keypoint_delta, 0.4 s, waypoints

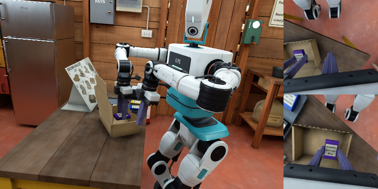R -68 458 937, 0 100 0, 45 0 -89, 51. L 22 420 797, -17 98 3, 44 10 -89, 0. Base. Camera 541, 3 34 94, 100 -8 0

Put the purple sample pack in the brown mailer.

R499555500506501491497500508 L500500500 B500500500
